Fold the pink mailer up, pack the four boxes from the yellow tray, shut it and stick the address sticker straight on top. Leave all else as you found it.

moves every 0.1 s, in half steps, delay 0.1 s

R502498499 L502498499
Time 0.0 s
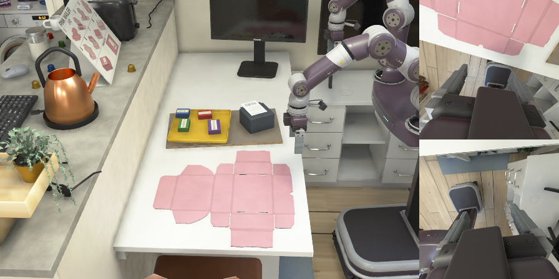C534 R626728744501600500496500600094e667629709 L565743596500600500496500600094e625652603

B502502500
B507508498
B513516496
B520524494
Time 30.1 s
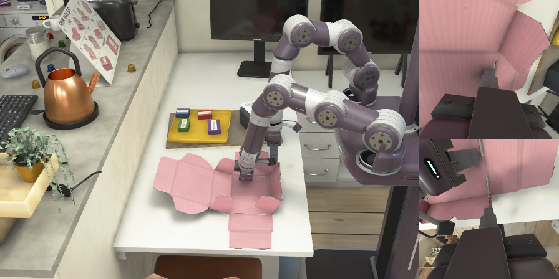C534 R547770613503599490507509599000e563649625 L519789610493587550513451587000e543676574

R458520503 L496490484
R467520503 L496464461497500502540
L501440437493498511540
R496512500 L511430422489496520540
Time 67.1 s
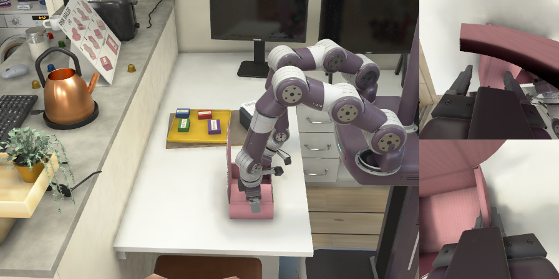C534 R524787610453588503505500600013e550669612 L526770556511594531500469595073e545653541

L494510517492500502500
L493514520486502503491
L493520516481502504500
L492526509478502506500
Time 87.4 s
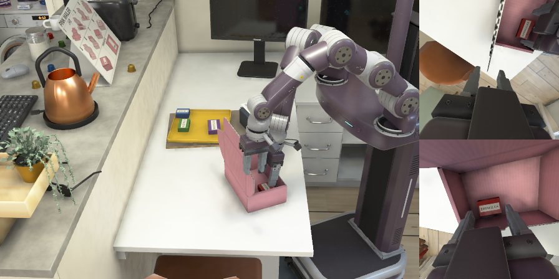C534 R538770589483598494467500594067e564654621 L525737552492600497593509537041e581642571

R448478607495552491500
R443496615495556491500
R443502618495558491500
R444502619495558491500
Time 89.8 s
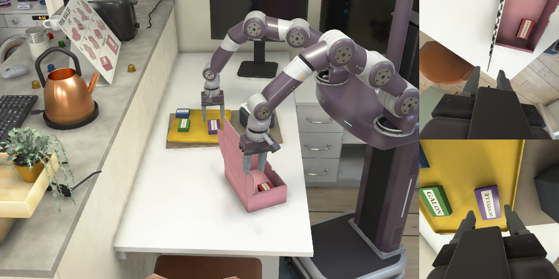C534 R490774695500600500600500506067e532667689 L525737552492600497593509537041e581642571

R498548505
R498556505
R498552504500500500460
R497534502500500500460
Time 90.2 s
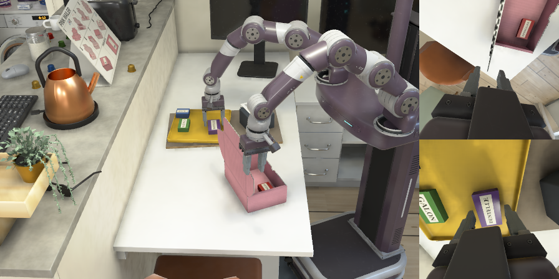C534 R490782696500600500600500506067e530673690 L525737552492600497593509537041e581642571

R497514502500500500460
R498514501500500500490
R498508501500500500490
R497480499500500500490
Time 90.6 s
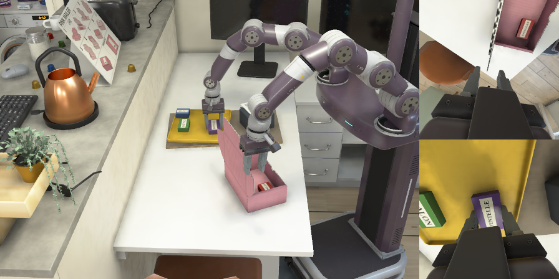C534 R490784696500600500600500506052e529675690 L525737552492600497593509537041e581642571

R499446494
R513424465500496500500
R530426432499492498500
R544452404499490498500
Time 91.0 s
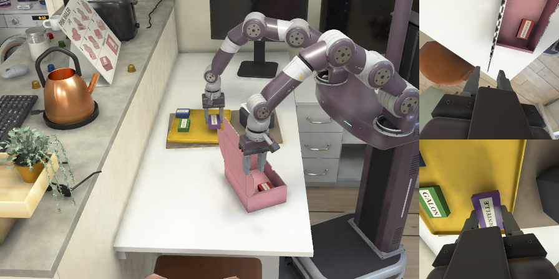C534 R492774693499600500600501507052e532666688 L525737553492600497593509537041e581642571

R551480388499490498500
R555492382498488497500
R555494379498488497500
R556494376499488498500
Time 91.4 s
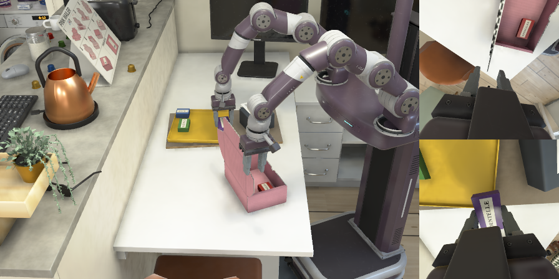C534 R503767671499600501599501515052e537654673 L525737552492600497593508537041e581642571

R555492374497488499500e536460409 Le513490495
R551490375496488498500
R545490373498488497500
R543490372499488498500
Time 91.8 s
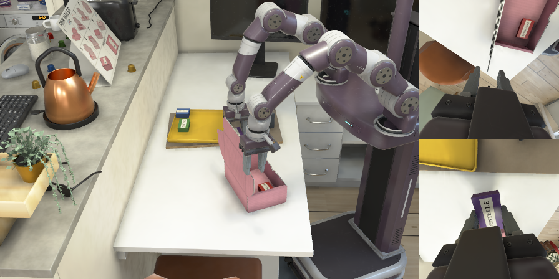C534 R515765645499600501597500523052e543648656 L525737552492600497593509537041e581642571

R542490371497488499500
R540492372497488499500
R537500383496490498500
R525526422496492498500
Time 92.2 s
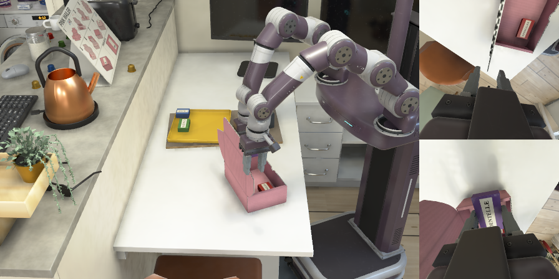C534 R524762618499600501595500532052e551648639 L525737552492600497593509537041e581642571

R509546463497496499500
R500538488
hold
hold
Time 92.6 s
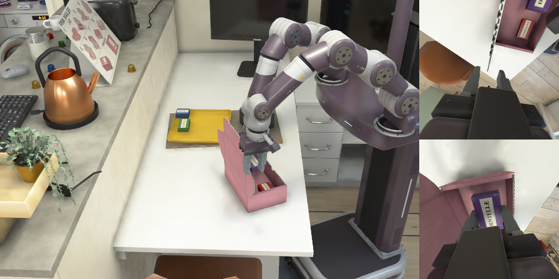C534 R528768607500600500594500535052e552653632 L525737552492600497593509537041e581642572

hold
hold
hold
R497502502
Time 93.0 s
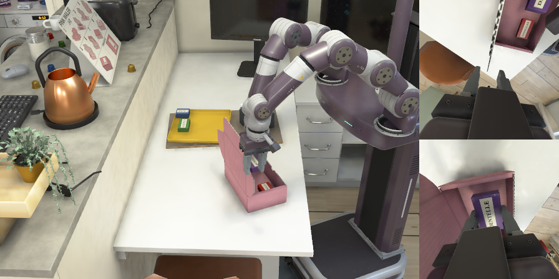C534 R528768607500600500594500535052e552653632 L525737552492600497593509537041e581642571

hold
hold
R498502501
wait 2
R496532500
R496560500
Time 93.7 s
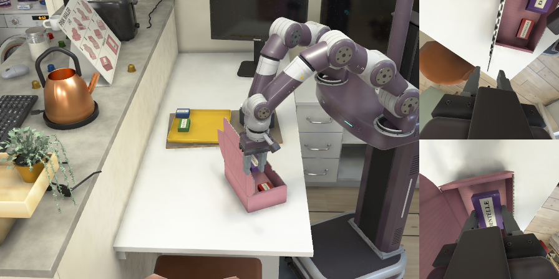C534 R528768607500600500594500535052e553653632 L525737552492600497593509537041e581642571

R496578500
R496580500
R497570502
R498554501500500500510
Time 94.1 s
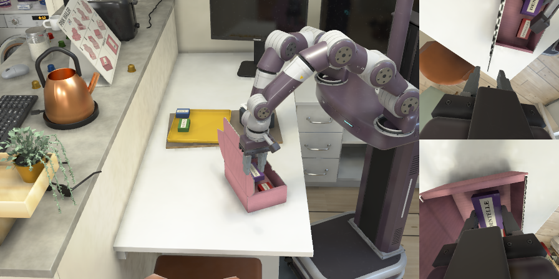C534 R528782607501600500594499535052e549665629 L525737552492600497593509537041e581642571

R498530501500500500508
R497512502
hold
hold
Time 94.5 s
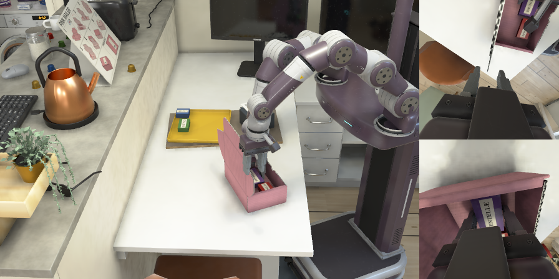C534 R528789607500600500594499535060e547670627 L525737552492600497593509537041e581642572

hold
R498498501
R497472499
R497440499
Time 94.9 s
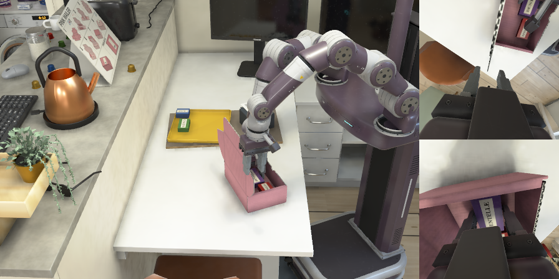C534 R528788607500600500594500535060e547670627 L525737552492600497593509537041e581642571

R495408503
R493394516500496500532
R478418551502484503500
R466454590501474506500
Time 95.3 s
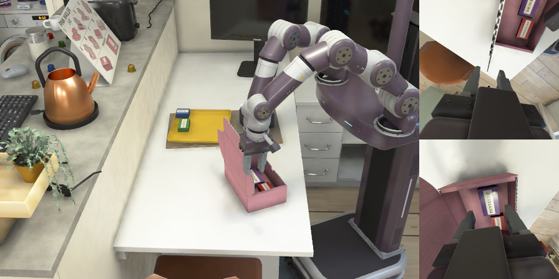C534 R527768609499600499593502537084e552655632 L525737552492600498593509537041e581642571

R457486614502468508500
R453504623505466509500
R444508619506464510500
R433504614506464510500
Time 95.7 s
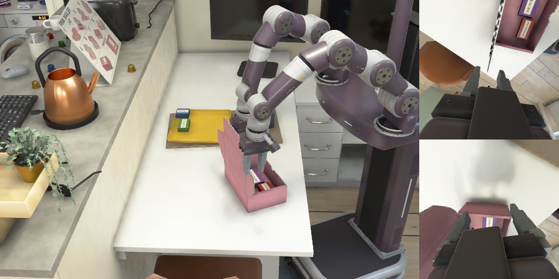C534 R518765633492600500581506558092e548648646 L525737553492600497593509537041e581642571

R419502608507464512500
R409500602509464511500
R404498598509464511500
R402498599509466511500
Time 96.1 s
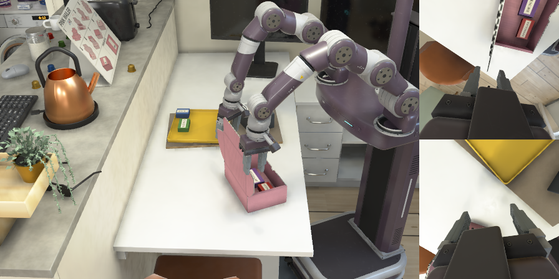C534 R502764654484599500562510578092e542649661 L525737552492600497593509537041e581642571

R403498601510466510500
R402498599510466510500
R404498598511466512500
R403498601511466512500
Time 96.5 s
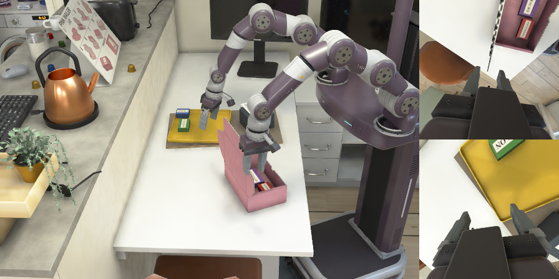C534 R482763673477597501540509591092e536655674 L525737552492600497593509537041e581642571

R403498601511466512500
R406504597513466511500
R411520590513470511500
R422538577510474510500
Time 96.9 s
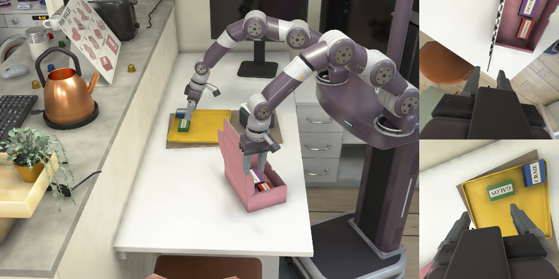C534 R463762693470595501515503599092e531665685 L525737553492600497593509537041e581642571

R450554549507484508500
R475558521
R490540506
hold
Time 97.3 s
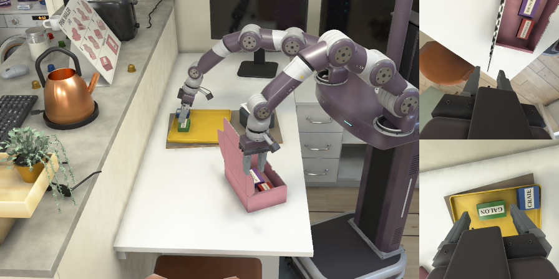C534 R455772701467594501505500600092e528681691 L525737553492600497593509537041e581642571

hold
hold
R496530505
R498554508
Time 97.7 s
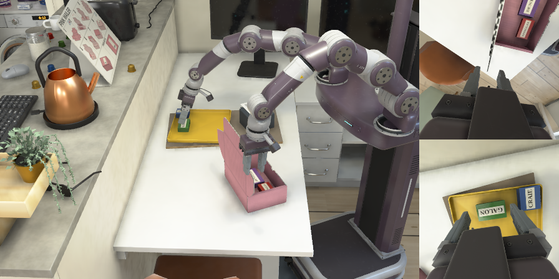C534 R455773701466594502505500600092e528682691 L525737552492600497593509537041e581642571

R497562506
R495552503500500500460
R494534501500500500460
R494516501500500500460
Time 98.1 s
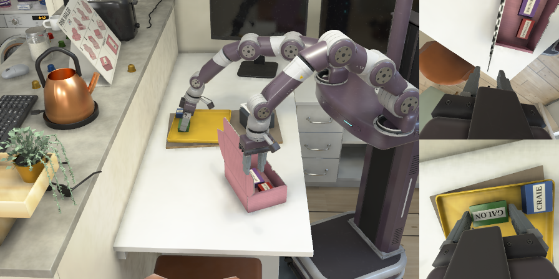C534 R456783702466594502505500600079e527690692 L525737553492600497593509537041e581642571

R494512501500500500490
R494506501500500500490
R494478501500500500490
R498444497
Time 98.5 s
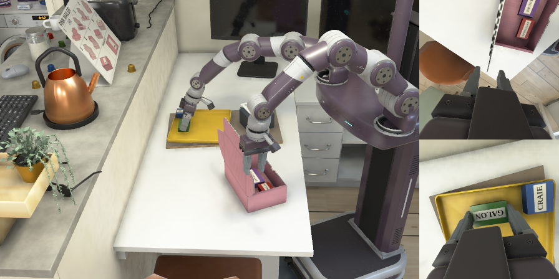C534 R456783702466594502505500600077e527691691 L525737553492600497593509537041e581642571

R517420474501496497500
R543424446501492497500
R565448420501490497500
R577474405498488497500
